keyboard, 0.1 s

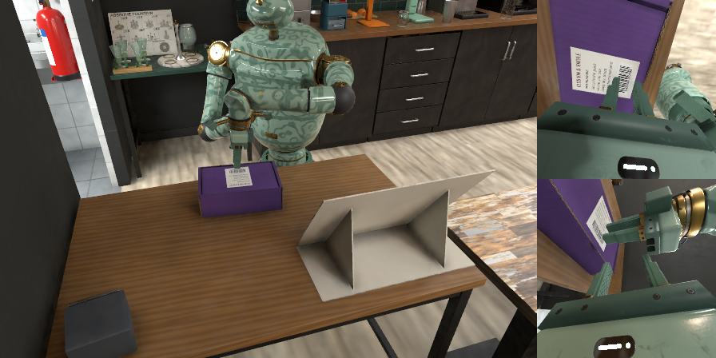R -124 587 1135, -28 16 -95, 4 -98 -18, 54. L -108 627 1050, -10 99 -3, -14 1 99, 24. Base. Camera 739, -1 55 83, 100 1 0

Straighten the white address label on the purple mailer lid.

R> d1 r8 w5 z34 L> r18 s2 z34
